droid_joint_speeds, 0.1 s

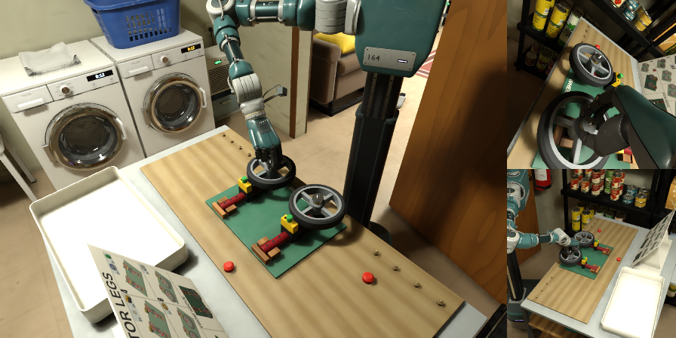R joints 84 84 -113 125 81 -32 -14, 385 -217 104, 0 0 -100, 60 80 -1, 18, tips 16 31 124, 24 65 125, 6 63 125, -10 42 57, -22 41 52. Torso joints 791. Base. Camera 1060 118 703, -67 -39 -64, -47 88 -5

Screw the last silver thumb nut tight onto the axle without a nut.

[-0.26, 0.06, 0.12, 0.37, -1.86, -0.21, 2.50, 0.96, 0.000, 0.000, 0.000, 0.000, 0.000, 0.000, 0.000, 0.000, 0.000, 0.001, 0.014, -0.010, 0.000, 0.000, 0.000, 0.000, 0.000, 0.000, 0.00]
